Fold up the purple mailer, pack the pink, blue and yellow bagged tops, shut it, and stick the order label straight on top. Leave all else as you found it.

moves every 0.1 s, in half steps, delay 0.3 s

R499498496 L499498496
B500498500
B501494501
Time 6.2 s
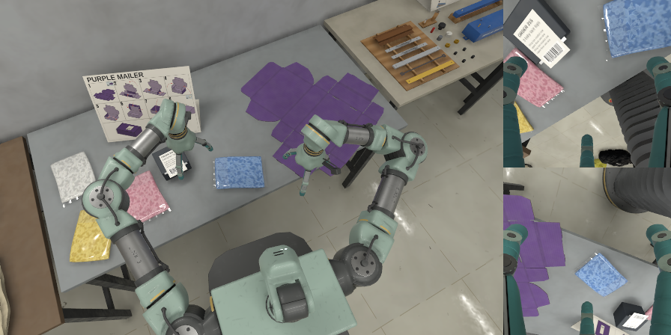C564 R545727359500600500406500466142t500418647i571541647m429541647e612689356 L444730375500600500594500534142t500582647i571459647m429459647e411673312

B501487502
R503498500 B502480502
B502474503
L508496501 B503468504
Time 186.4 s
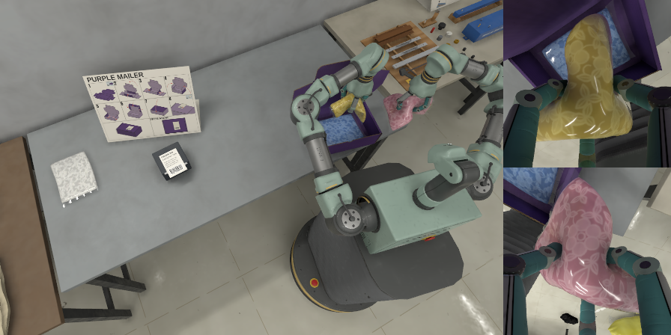C564 R656739437500600500596500527045t500460647i522513648m478514648e720701421 L599739438500600500596500527043t500539647i522487648m479488648e543699398

hold
hold
hold
hold
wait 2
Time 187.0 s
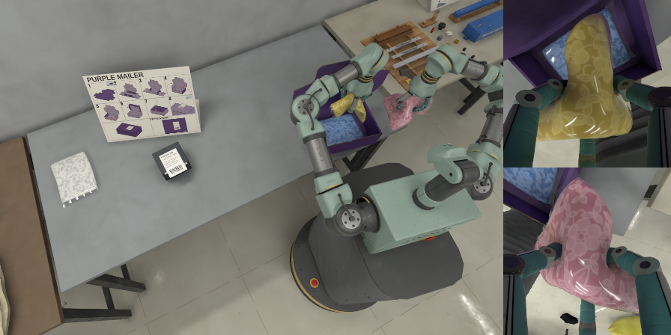C564 R656739437500600500596500527045t500460647i522513648m478514648e720701421 L599739438500600500596500527043t500539647i522487648m479488648e543699398

hold
hold
hold
hold
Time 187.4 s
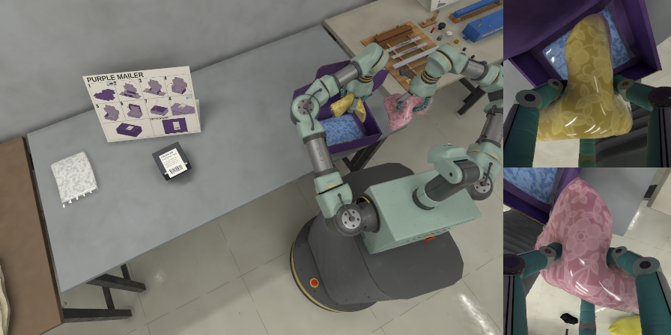C564 R656739437500600500596500527045t500460647i522513648m478514648e720701421 L599739438500600500596500527043t500539647i522487648m479488648e543699398

hold
hold
hold
hold
hold
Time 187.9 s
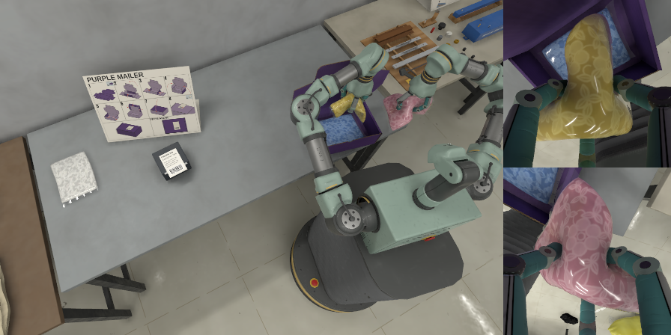C564 R656739437500600500596500527045t500460647i522513648m478514648e720701421 L599739438500600500596500527043t500539647i522487648m479488648e543699398

hold
hold
hold
hold
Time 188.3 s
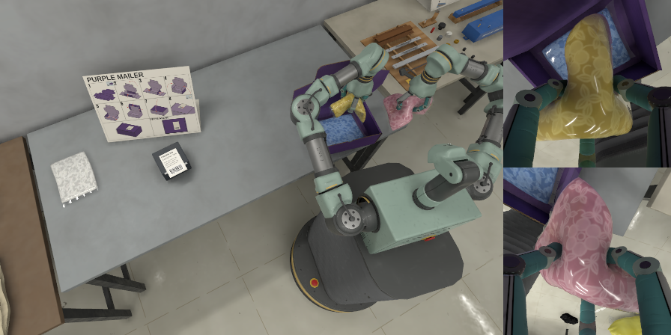C564 R656739437500600500596500527045t500460647i522513648m478514648e720701421 L599739438500600500596500527043t500539647i522487648m479488648e543699398

hold
hold
L502532499
L503564500
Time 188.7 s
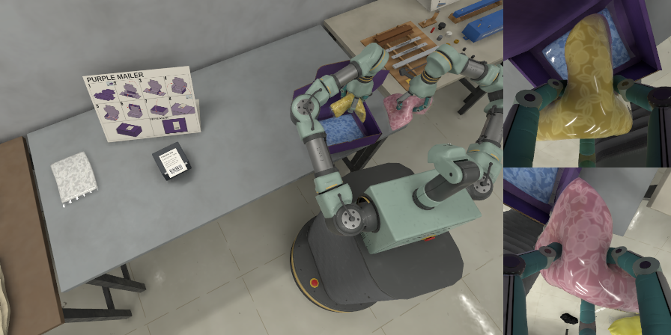C564 R656739437500600500596500527045t500460647i522513648m478514648e720701421 L599739438500600500596500527043t500539647i522487648m479488648e543699398

L502594499
L499598498
L498602497e490584510
L500600497e493586508
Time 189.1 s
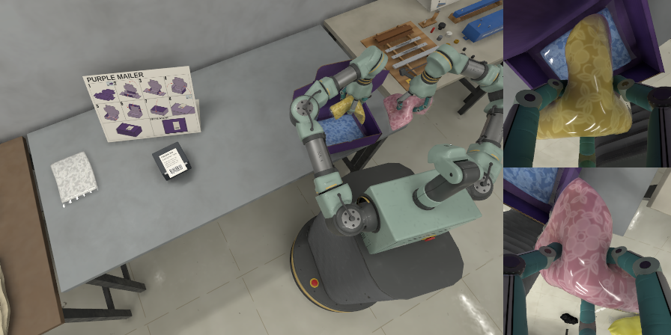C564 R656739437500600500596500527045t500460647i522513648m478514648e720701421 L599746438500600500596500527043t500539647i522487648m479488648e543706400

L500600497
L500596497
L498584497
L498562497
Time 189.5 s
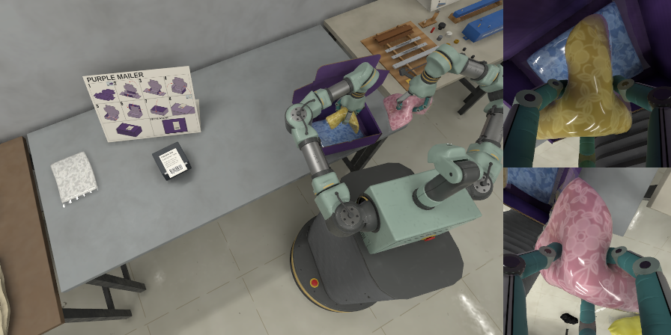C564 R656739437500600500596500527045t500460647i522513648m478514648e720701421 L599765438500600500596500527043t500539647i522487648m479488648e541720401

L498536497
hold
hold
Li498502499
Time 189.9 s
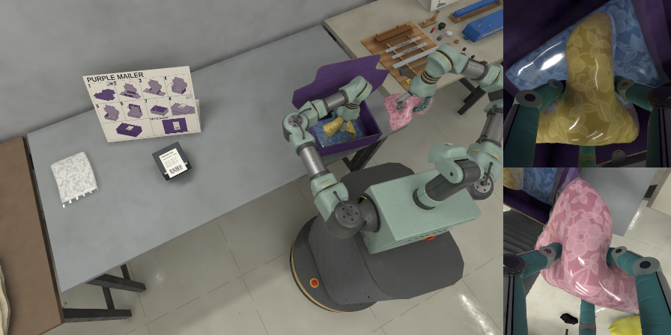C564 R656739437500600500596500527045t500460647i522513648m478514648e720701421 L599779438500600500596500527042t500538647i521487648m479488648e540729401

hold
hold
hold
hold
Lt500507499i506497499m494496499
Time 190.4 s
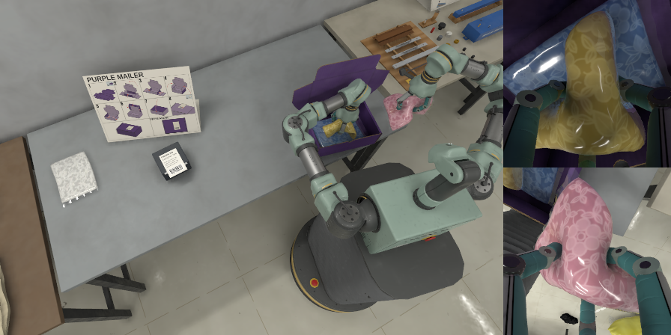C564 R656739437500600500596500527045t500460647i522513648m478514648e720701421 L599780438500600500596500527040t500538647i520488647m479488647e540729401

Lt500520500i509495500m491495500
Lt500517501i514492503m486492503
Lt500511501i514492503m486492503
Lt500507501i514492502m486491502
Lt500506501i514492500m486491500
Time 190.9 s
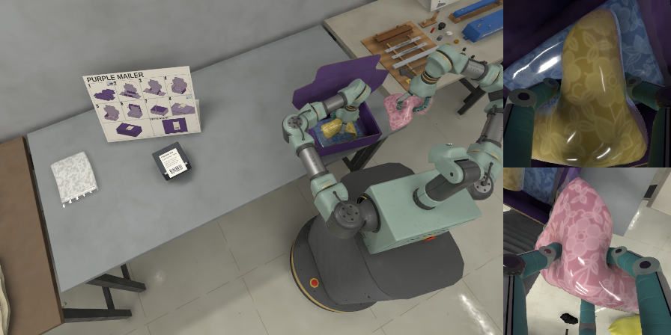C564 R656739437500600500596500527045t500460647i522513648m478514648e720701421 L599781438500600500596500527066t500554647i530483648m470483648e540729401

Lt500506500i514491499m486491499
Lt500506500i514491498m486491498
Lt500506500i514492497m486492497
Lt500505500i510494498m489494498
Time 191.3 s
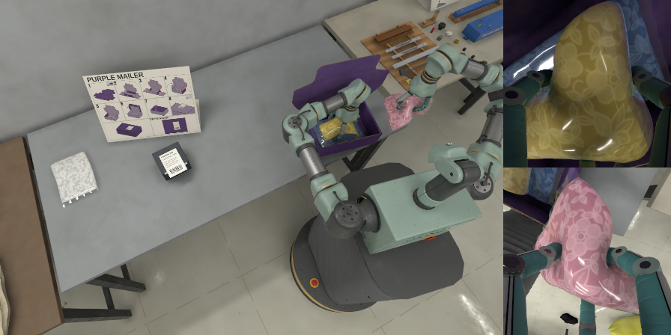C564 R656739437500600500596500527045t500460647i522513648m478514648e720701421 L599781438500600500596500527100t500563648i548472650m452472650e540729401

Lt500505500i507496499m493496499
Lt500505500i505497500m495497500
Lt500505500i504498500m495497500
Lt500505499i504498499m495497499
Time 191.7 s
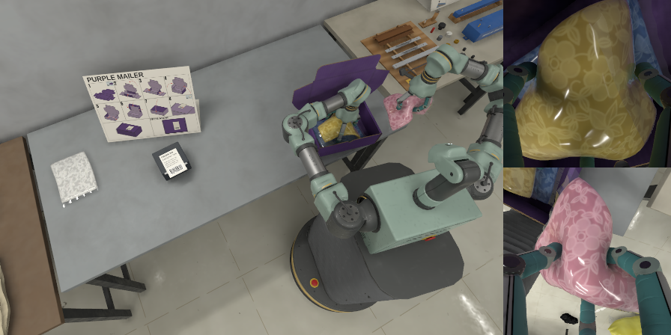C564 R656739437500600500596500527045t500460647i522513648m478514648e720701421 L599781438500600500596500527128t500570648i563464647m437464647e540729401

Lt500505499i505497499m495497499
L498498497t500505499m494497498
Lt500505498i504498499m495497498
Lt500506498i504498499
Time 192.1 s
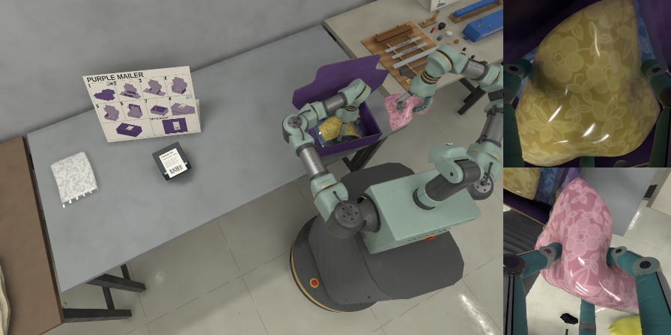C564 R656739437500600500596500527045t500460647i522513648m478514648e720701421 L599780438500600500596500527142t500578647i568461646m431460647e540729401

L498498497
hold
hold
hold
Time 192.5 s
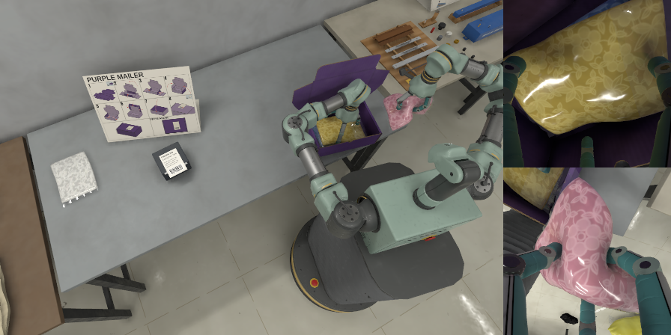C564 R656739437500600500596500527045t500460647i522513648m478514648e720701421 L599781438500600500596500527142t500585645i574458645m426457645e540729401

hold
hold
hold
hold
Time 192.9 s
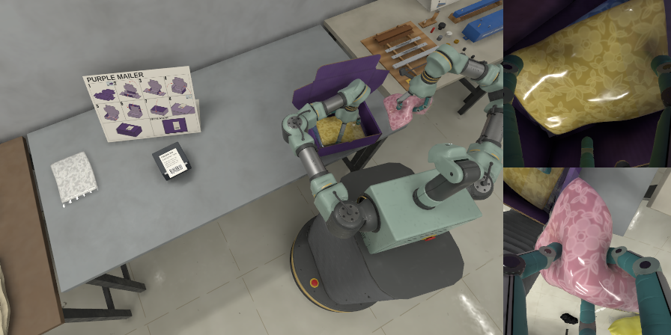C564 R656739437500600500596500527045t500460647i522513648m478514648e720701421 L599781438500600500596500527142t500586645i574457645m426457645e540730400

hold
hold
hold
hold
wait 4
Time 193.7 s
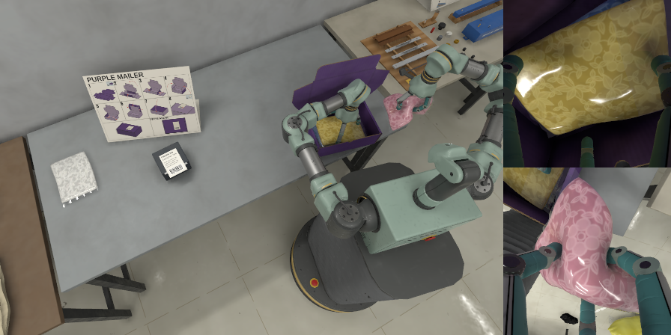C564 R656739437500600500596500527045t500460647i522513648m478514648e720701421 L599781438500600500596500527142t500586645i574457645m426457645e540729400

hold
hold
hold
hold
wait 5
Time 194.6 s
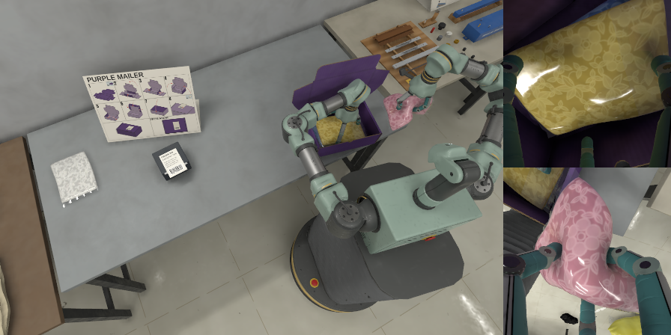C564 R656739437500600500596500527045t500460647i522513648m478514648e720701421 L599781438500600500596500527142t500586645i574457645m426457645e540729400

hold
hold
hold
hold
hold
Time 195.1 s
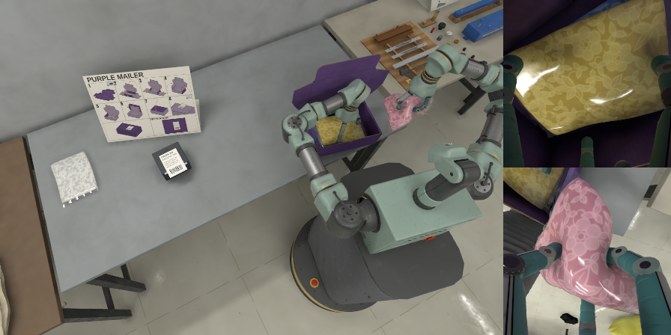C564 R656739437500600500596500527045t500460647i522513648m478514648e720701421 L599781438500600500596500527142t500586645i574457645m426457645e540729400

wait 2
L499478498t500496502i497502502m503502502
L498456497
L496422495
R490496497 L487404490
R443496498 L454400472i499500500e461440482
R389496499 L417412450e423452461
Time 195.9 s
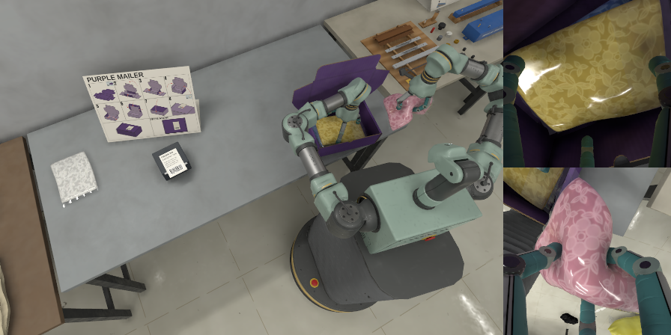C564 R656739437500600500596500527045t500460647i522513648m478514648e720701421 L599776438500600500596500527142t500582646i572459646m428459646e540725401

R349496499 L386428433e396462443
R337496500 L373436425e390464431
R340496498 L374442423
R346496499 L376444423
